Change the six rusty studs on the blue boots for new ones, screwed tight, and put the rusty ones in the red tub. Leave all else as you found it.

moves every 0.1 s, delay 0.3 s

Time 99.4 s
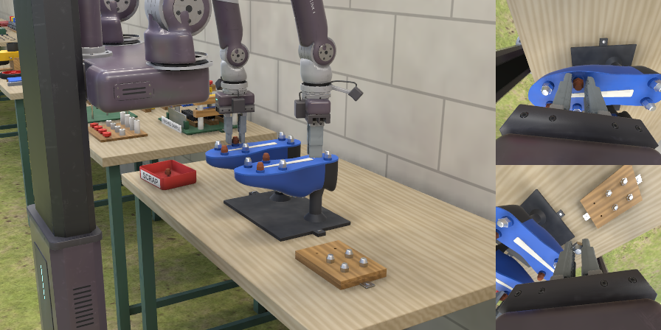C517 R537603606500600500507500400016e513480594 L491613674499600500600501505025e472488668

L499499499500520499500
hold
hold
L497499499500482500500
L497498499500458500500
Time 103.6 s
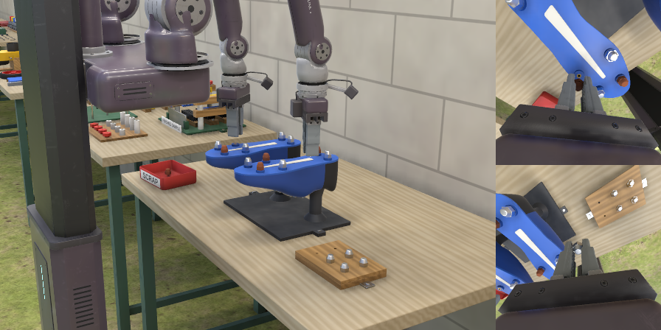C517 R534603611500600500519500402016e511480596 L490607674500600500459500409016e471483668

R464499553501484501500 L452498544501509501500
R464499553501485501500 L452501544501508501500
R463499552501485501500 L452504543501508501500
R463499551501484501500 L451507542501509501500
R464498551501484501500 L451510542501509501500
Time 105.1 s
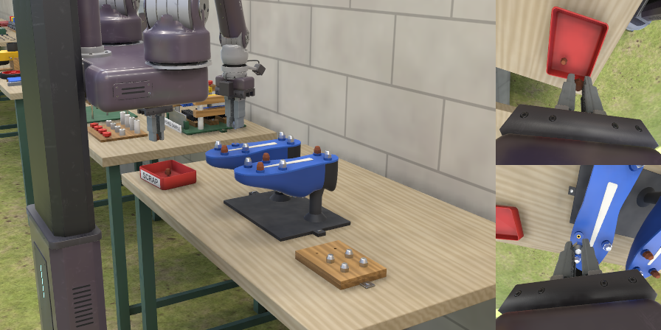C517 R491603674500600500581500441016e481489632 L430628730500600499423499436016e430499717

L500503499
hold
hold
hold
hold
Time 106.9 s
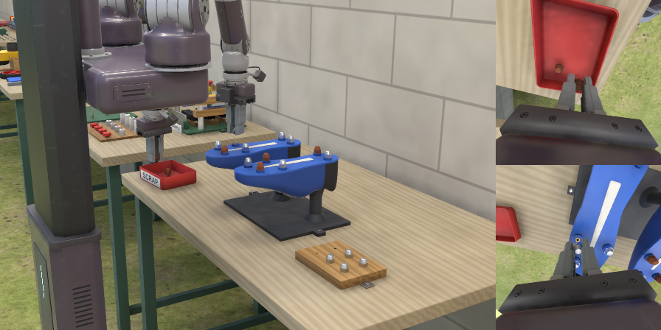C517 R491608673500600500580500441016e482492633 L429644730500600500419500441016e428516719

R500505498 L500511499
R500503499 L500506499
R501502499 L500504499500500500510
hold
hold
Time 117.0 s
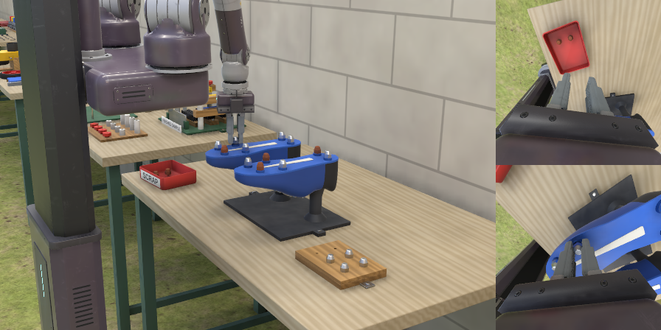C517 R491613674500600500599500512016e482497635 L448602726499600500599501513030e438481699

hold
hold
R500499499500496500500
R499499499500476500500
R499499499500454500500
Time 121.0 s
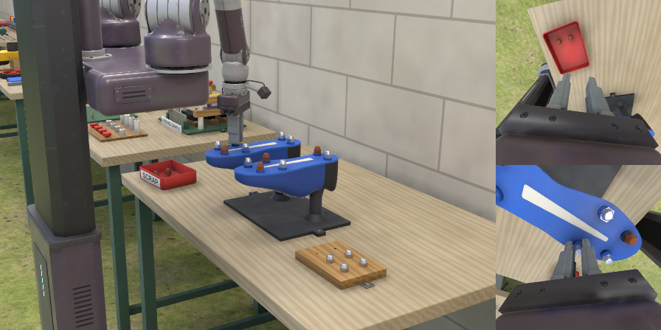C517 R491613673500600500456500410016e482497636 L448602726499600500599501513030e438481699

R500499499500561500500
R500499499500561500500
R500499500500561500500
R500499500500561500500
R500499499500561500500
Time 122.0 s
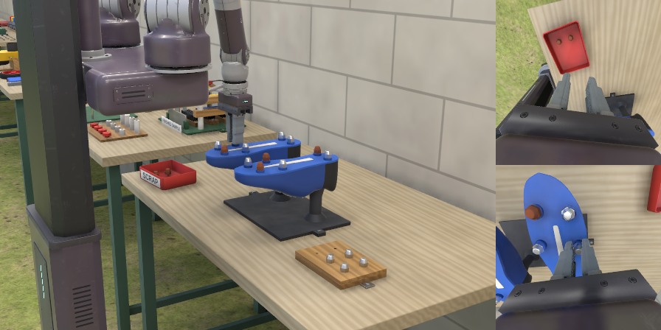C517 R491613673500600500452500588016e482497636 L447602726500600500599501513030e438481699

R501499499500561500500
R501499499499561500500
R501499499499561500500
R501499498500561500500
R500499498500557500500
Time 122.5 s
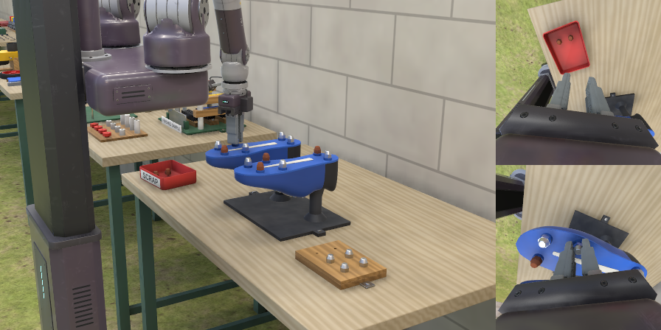C517 R491613674500600500556500583016e482497636 L447602726500600500599500513030e438481699

R500499498500536500500
R500499498500515500500
hold
hold
R500499498500499500510
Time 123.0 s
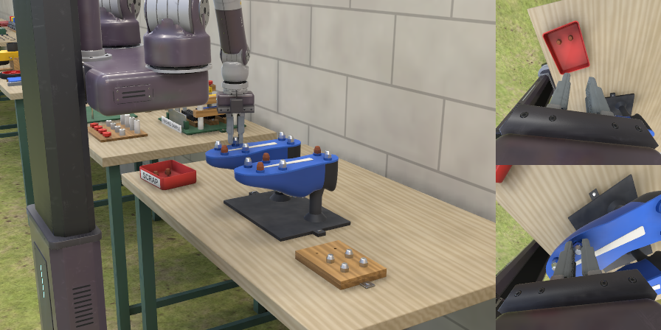C517 R491613674500600500599500510016e483497636 L448602726499600500599501513030e438481699

R500499498500499500509
hold
hold
R499499499500496500500
R499499499500476500500
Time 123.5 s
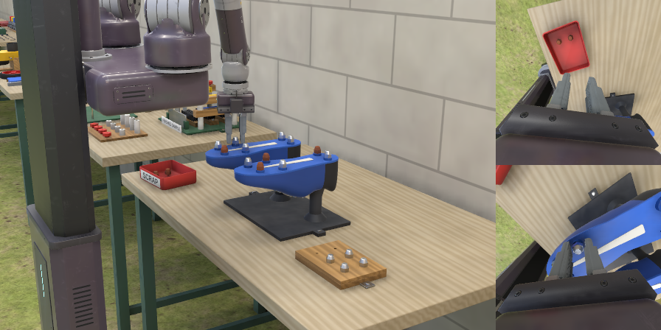C517 R491613674500600500599500510025e483497636 L448602726499600500599501513030e438481699

R500499499500454500500
R500499498500442500500
R500499498501440500500
R500499499501439500500
R500499499501439500500
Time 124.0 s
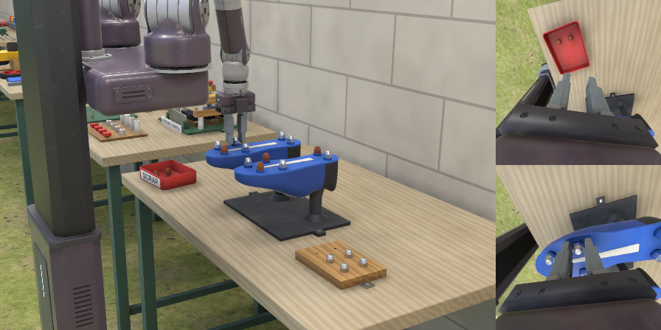C517 R491613674500600500586500551025e483497637 L448602726499600500599501513030e438481699

R499499499500439500500
R499499498500439500500
R500499499500439500500
R500499498501440500500
R500499498501439500500
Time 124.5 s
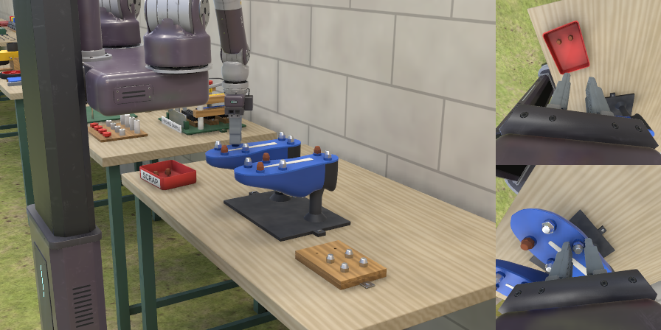C517 R491613674500600500483500599025e482497637 L448602726499600500599501513030e438481699

R500499498500439500500
R500499499500439500500
R499499499500440500500
R499499499501439500500
R499499499501439500500
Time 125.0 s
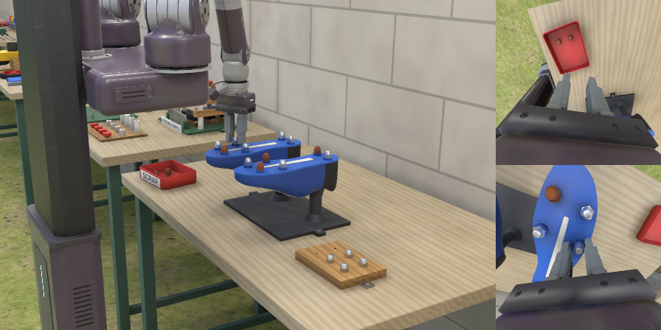C517 R491613673500600500409500541025e483497636 L448602726499600500599501513030e438481699

R500499498501439500500
R500499498500440499500
R500499499500440499500
R499500499500439500500
R499500499501439500500
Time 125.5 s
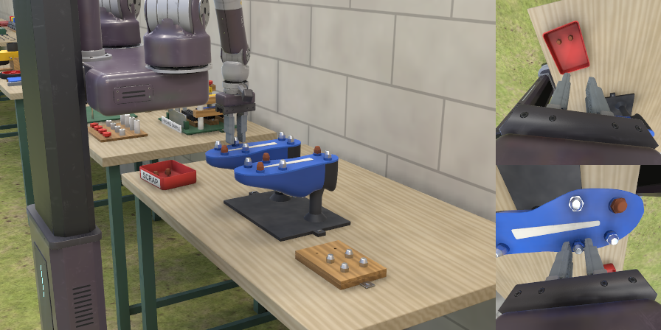C517 R491613673500600500422500438025e483496636 L448602726499600500599501513030e438481699

R500499498501439500500
R500499498501440500500
R500499499500444500475
R500499499500464500500
R500499499500485500500
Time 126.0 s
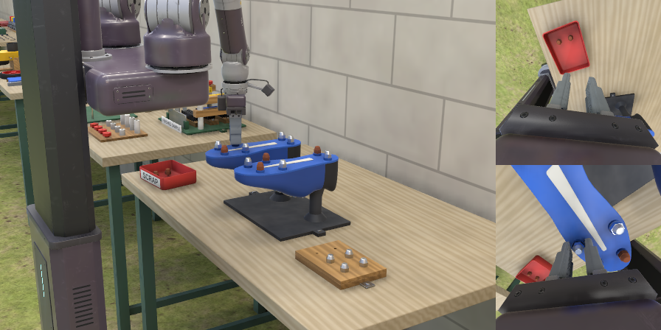C517 R491613673500600500519500402025e482497637 L448602726499600500599501513030e438481699

hold
R500499499500504500500
R500499499500524500500
R500499499500546500500
R500499499500558500500
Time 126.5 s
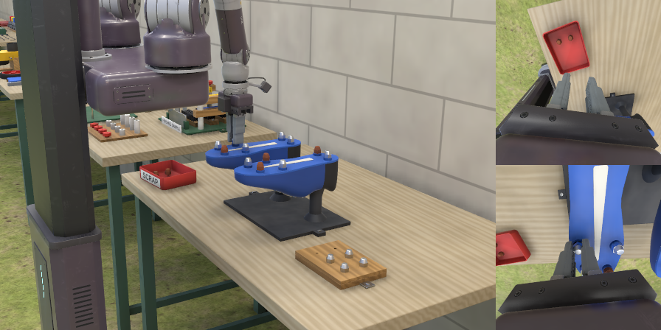C517 R491613674500600500558500419016e483497637 L447602726499600500599501513030e438481699

R499499499500561500500
R499499499500561500500
R499499499500561500500
R500499499499561500500
R500499499499560500500
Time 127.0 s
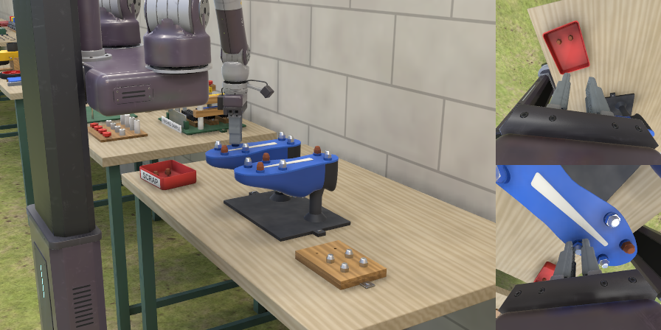C517 R491613673500600500475500403016e483497637 L448602726499600500599501513030e438481699

R500499499500561500500
R500499499500561500500
R500499499500561500500
R500499499500561500500
R500499499500560500500
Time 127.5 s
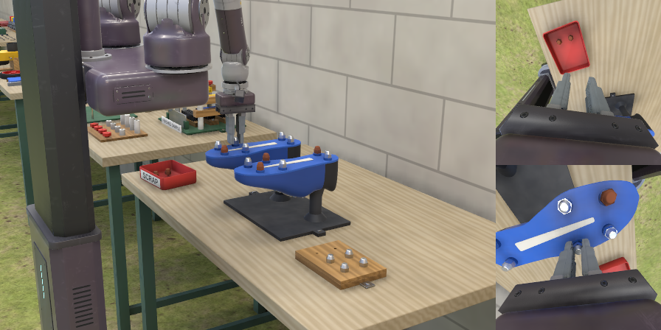C517 R491613673500600500403500477016e483497637 L447602726500600500599500513030e438481699

R500498499500560500500
R500498499500561500500
R500498499500561500500
R500498499500561500500
R501498499500561500500
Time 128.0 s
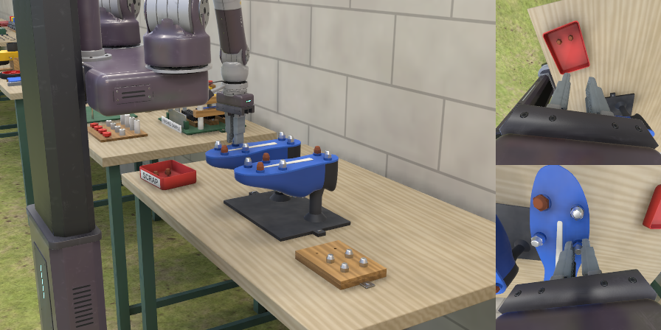C517 R491613673500600500435500576016e483496637 L447602726499600500599501513030e438481699

R501498499500560500500
R501498499500561500500
R501498499500561500500
R501498499500561500500
R500498498500561500500
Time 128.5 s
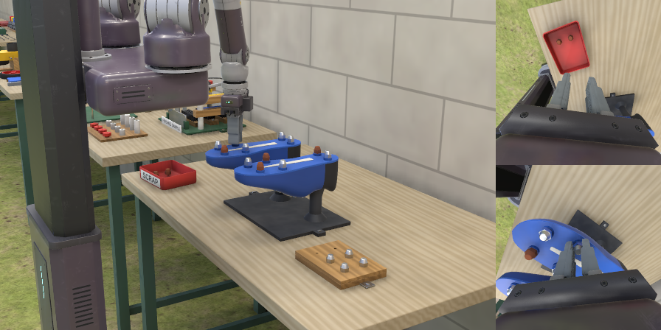C517 R491613674500600500537500593016e483496637 L447602726500600500599500513030e438481699

R500498498500557500500
R500498498500536500500
R500498498500514500500
hold
hold
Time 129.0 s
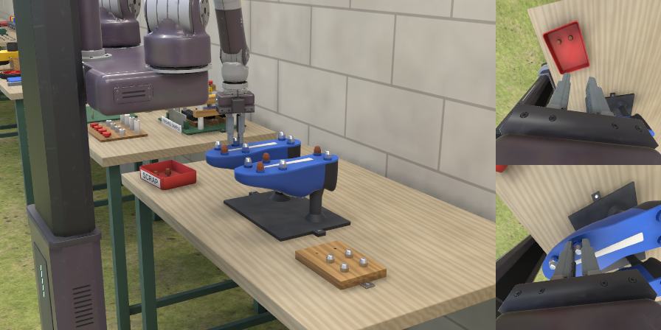C517 R491614674500600500599500512016e483496637 L448602726499600500599501513030e438481699

R500498498500500500510
R500498498500500500509
hold
hold
R499500499500496500500
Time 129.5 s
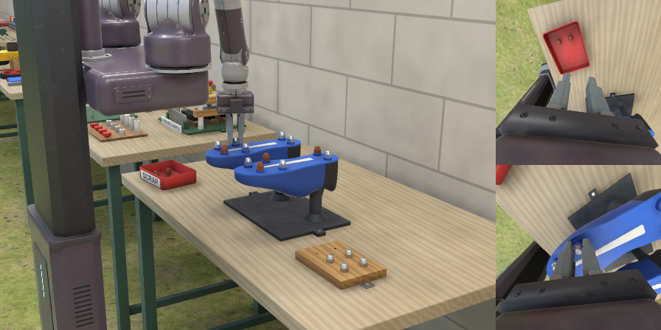C517 R491613674500600500600500510025e483496637 L448602726499600500599501513030e438481699

R499500499500476500500
R500499499500454500500
R500499499500442500500
R500499498500440500500
R500499498500439500500
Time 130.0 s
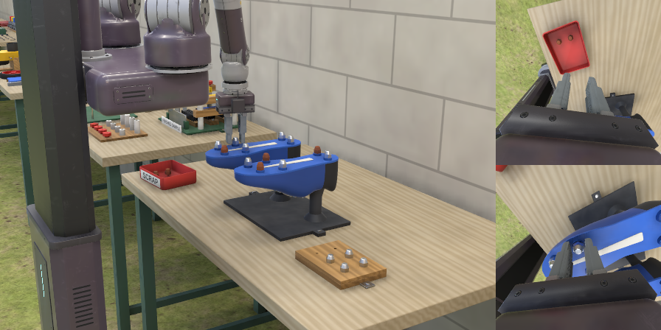C517 R491613674500600500595500532025e483496637 L448602726499600500599501513030e438481699

R500499499501439500500
R499499499501439500500
R499499498500439500500
R500499498500439500500
R500499499500439500500
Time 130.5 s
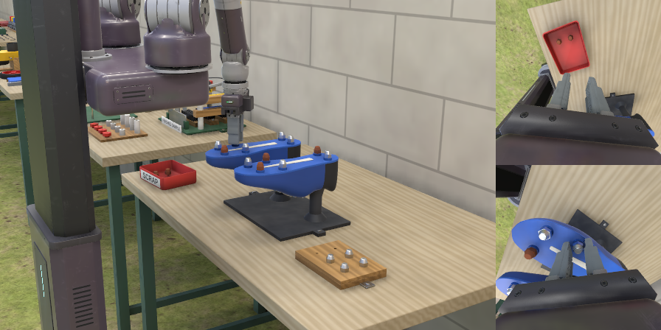C517 R491613674500600500516500599025e483496637 L448602726499600500599501513030e438481699

R500499499500439500500
R499499499500439500500
R499499499500440500500
R500499499501440500500
R500499498501439500500
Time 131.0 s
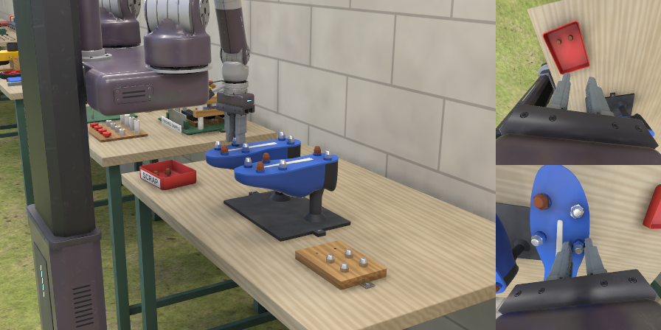C517 R491613674500600500420500560025e483496637 L448602726499600500599501513030e438481699

R500499498500439500500
R499499498500439500500
R499499499500439500500
R500499499501439500500
R500499499501439500500
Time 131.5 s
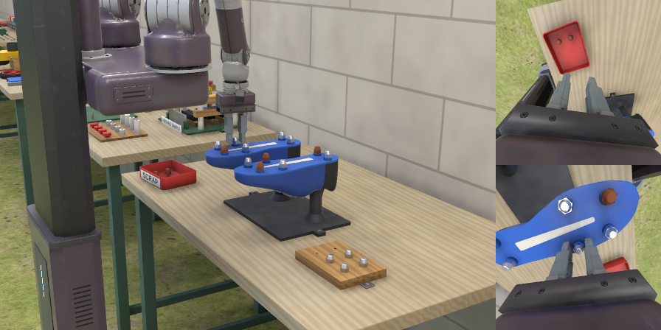C517 R491613674500600500410500457025e483496637 L448602726499600500599501513030e438481699

R500499498501439500500
R500499499501440500500
R500499499501440500500
R499499499500444499475
R499499498500463499500
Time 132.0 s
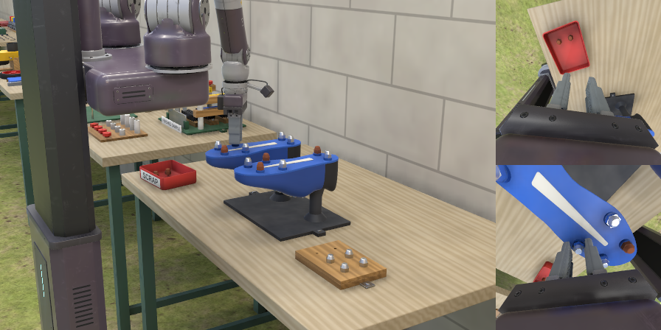C517 R491613674499600500508500400025e483496637 L448602726499600500599501513030e438481699

hold
hold
R500500499500504500500
R500500499500525500500
R500499499500548500500
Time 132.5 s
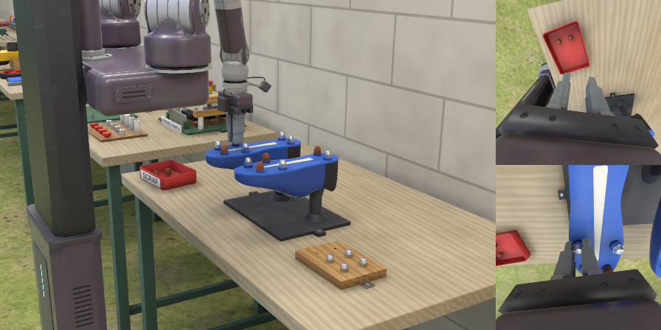C517 R491613674500600500559500419016e482496637 L448602726499600500599501513030e438481699

R500499499500560500500
R500499499500562500500
R499499499500562500500
R499499499500562500500
R500499499500562500500
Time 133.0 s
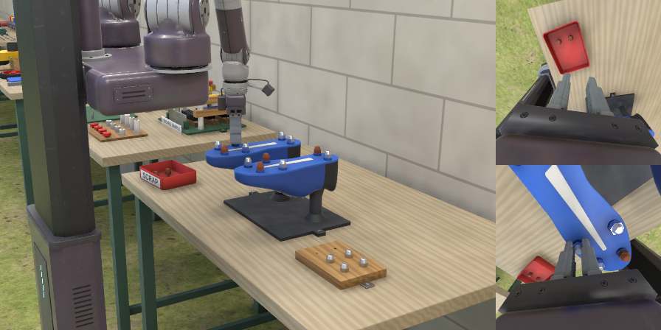C517 R491613674500600500495500400016e483496637 L448602726499600500599501513030e438481699

R500499499500562500500
R500499499500561500500
R500499499500562500500
R500499499500562500500
R500499499500562500500
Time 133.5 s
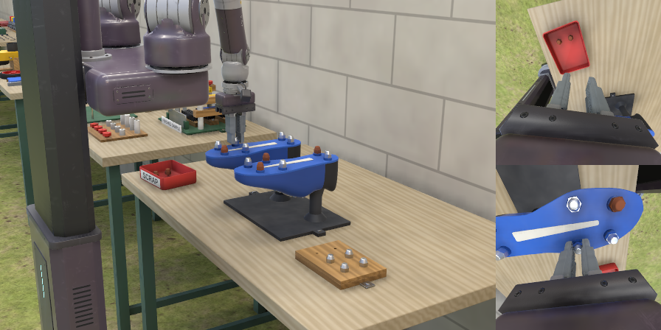C517 R491613673500600500408500460016e483496637 L447602726500600500599500513030e438481699

R500499499500562500500
R500499499500562500500
R500499499500562501500
R500499499500560501500
R500499499500546500500
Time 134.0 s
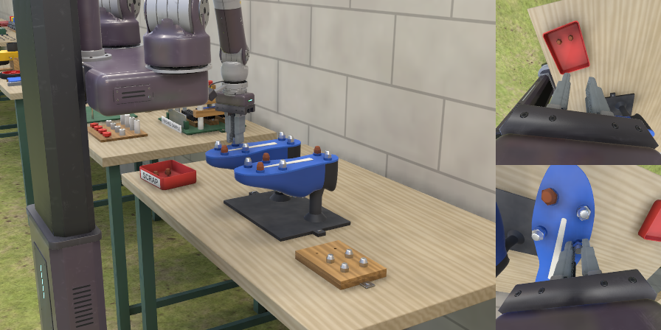C517 R491613673500600500424500564016e483496637 L447602726500600500599501513030e438481699

R501499499500531500500
R501499499500523500500
R501499499500522500500
R501499499500522500500
R501499499500521500500
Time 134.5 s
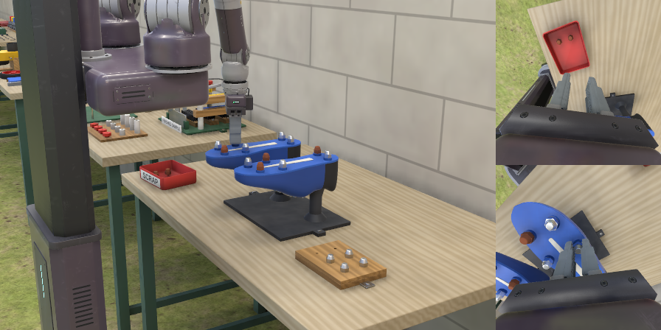C517 R491613674500600500496500600016e483496637 L447602726500600500599501513030e438481699

R500499499500517499500
R500499499500495500500
hold
hold
hold
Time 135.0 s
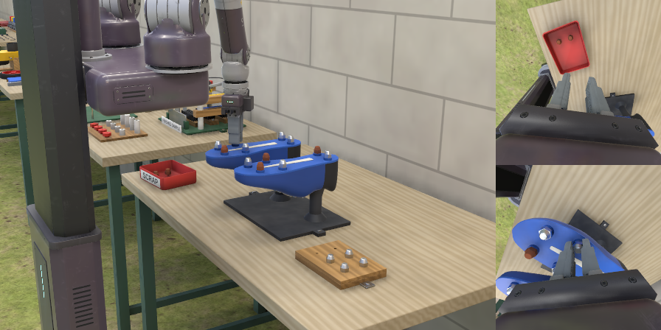C517 R491613673500600500526500596017e483496637 L448602726499600500599501513030e438481699

hold
R499499499501500500511
hold
R499499499500500500500
hold
R500496498
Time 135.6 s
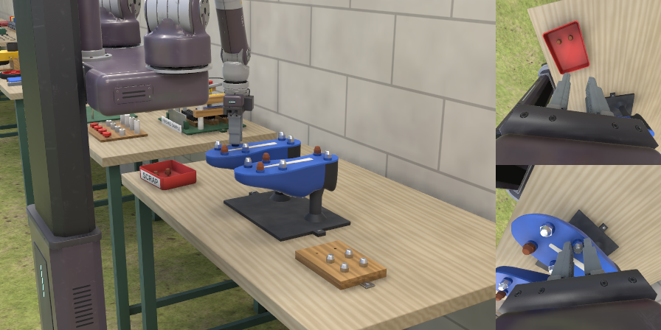C517 R491613674499600500516500599027e483496637 L448602726499600500599501513030e438481699

R500487498
R504478492501501499500 L501499495500503500500
R514473477500503499500 L505499488498511498500
R525475461500504500503 L510499477498519498500
R533484449500504500500 L518498464499522498500
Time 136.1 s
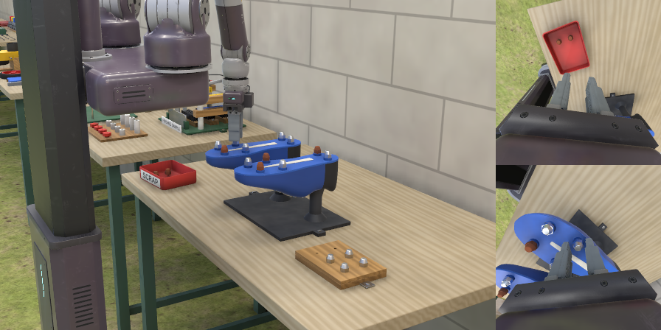C517 R491610674500600500517500599027e483494637 L448602726499600500599501513030e438481699

R538494443499505500500 L523498453500522499500
R539499441499505500500 L526499446500522499500
R538500441499505500500 L528500443500522499500
R537500442499505499500 L528500443500521499500
R538500442499505499500 L527499443499521499500
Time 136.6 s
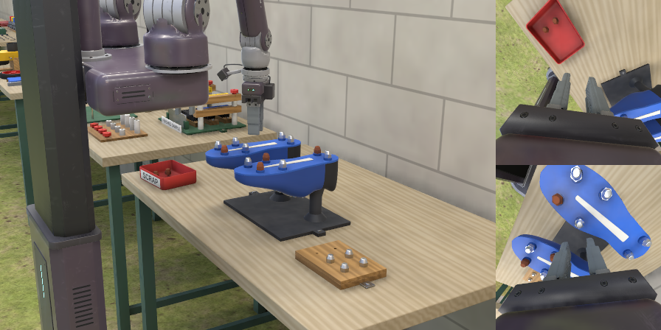C517 R506602652500600501524499597030e492481625 L456602710501600498598498479030e442479693

R538500442499505499500 L527499443499522499500
R539500441499505500500 L529499442499522499500e514501459
R538501441499505500500e518501477 L529499442499522499500e511502458
R538504441499505499500 L528498444499522499500
R538509442500505499500 L525498449499522499500
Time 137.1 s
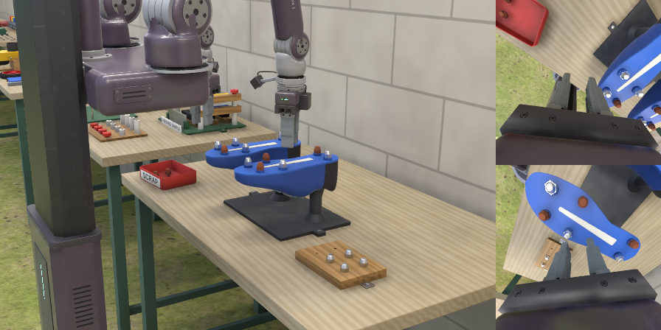C517 R528602620499600501533499594030e510478604 L471602678501600498580498440030e456477671

R536517445500505500500 L520499458500520499500
R533529450499504500500 L515499470501517500500
R529541457498505499500 L508499482501512501500
R522552467498505499500 L504499493501506501500
R515557477499505499500 L500499498500502500500
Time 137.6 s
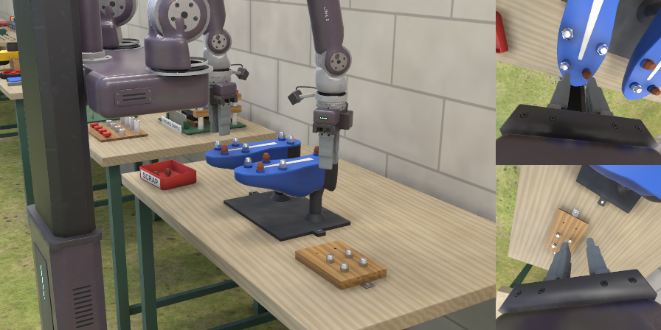C517 R545607594499600502540499591030e522482588 L482602656501600499555499416030e462478657

R508557486499505499500
R503550493499504498500
R500537497500503498500
R500523499500503499500
R499510500
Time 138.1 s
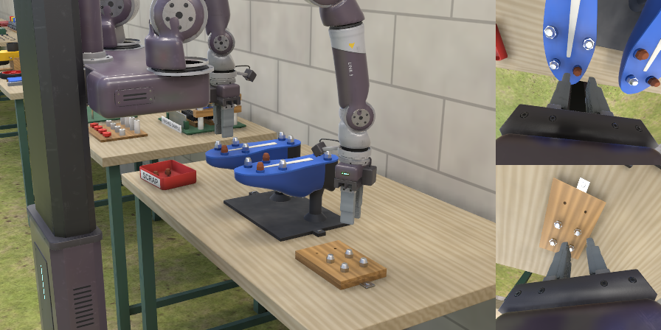C517 R554634581499600500548500588030e535507578 L484602653500600500548500412030e464478653

hold
hold
hold
hold
hold
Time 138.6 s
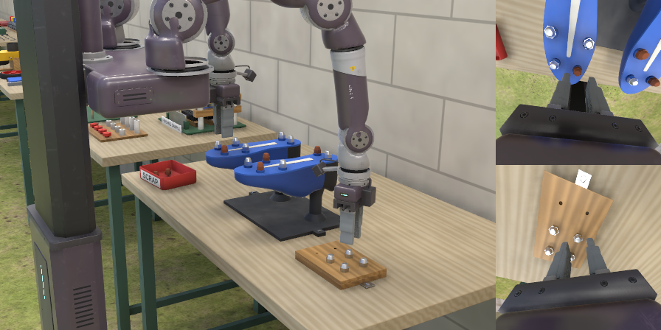C517 R554643580500600500551500586030e536517578 L484602653500600500548500412030e464478653

R498499501 L498499502
R498499502
L498500501
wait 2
R499505500 L499506501501500500500e509503499
R499512499500500499500 L499513501502500500500
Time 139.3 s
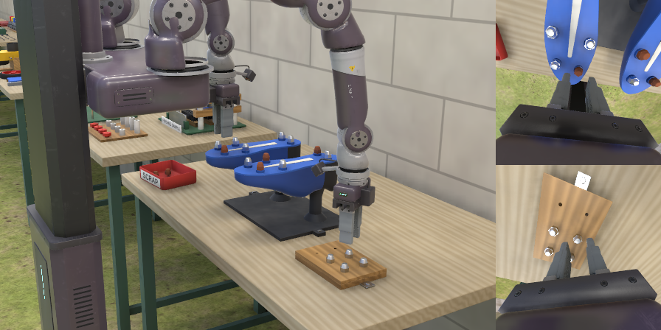C517 R554643581500600500551500586030e536517578 L484602654500600500548500412030e464478653

R499516499 L499517501
R499516499 L499517500
R499512500 L498514500
R498510500 L499511500
R499506500 L498507500499500500500e506506502
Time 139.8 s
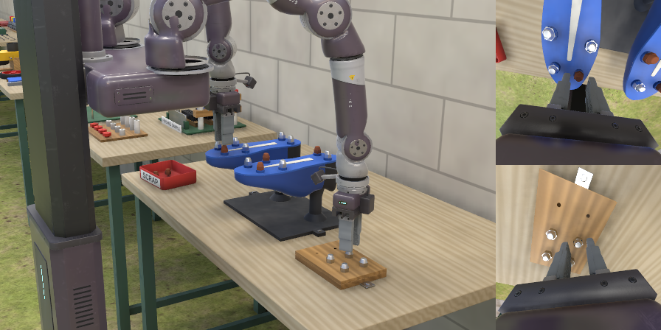C517 R554648581500600500551500586030e537522578 L484608654499600502548502412030e467482653

R499503500 L499504500498500500500e509502504
R499501500 L499502501
hold
L499499500500500499500
R498499500500501500482 L498499500500500499470
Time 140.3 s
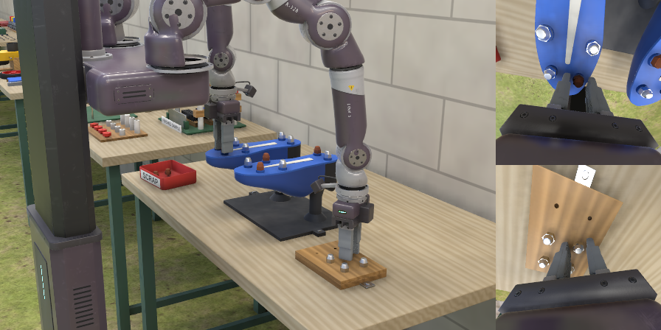C517 R554652580500600500551500586030e537527578 L484613654499600500548501412030e470486653

hold
R499499500500500500500
hold
hold
hold
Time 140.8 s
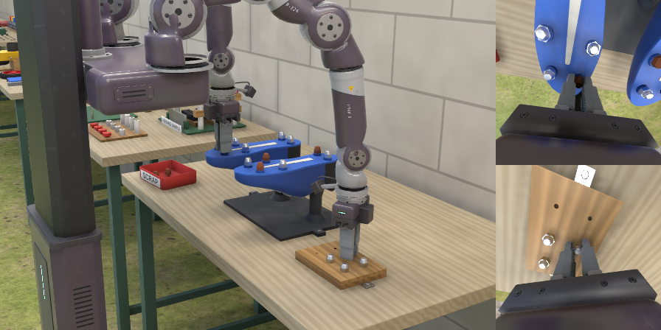C517 R554653580500600500551500586016e537527578 L484613654500600500548500412016e471487653

R499495501 L499499500501500500500
R499490501500499500500 L499499500502496500500e499501497
R498482501502494500500 L499499500501475500500
R499477501503486500500 L499499500500452499500
R499473502503474500500 L499499501500440499500
R498470502501463500500 L498499501500438499500
